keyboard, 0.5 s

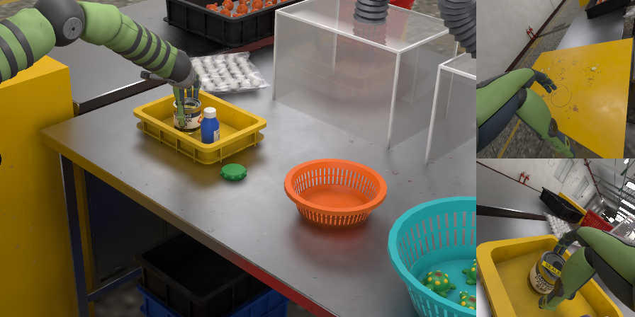R -126 921 1878, 5 97 26, 18 -26 95, 98, tips 15 -15 143, 23 97 144, 6 97 144. L -831 702 1778, 0 100 0, -1 0 -100, 118, tips 15 27 141, 23 -110 144, 6 -110 144. Camera 1738, 0 50 87, 100 -1 0

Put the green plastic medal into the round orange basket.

R> d37 r49 s70 k4 e12 j2 x10 thumb 0 5 3 index 0 -3 0 middle 0 -3 0
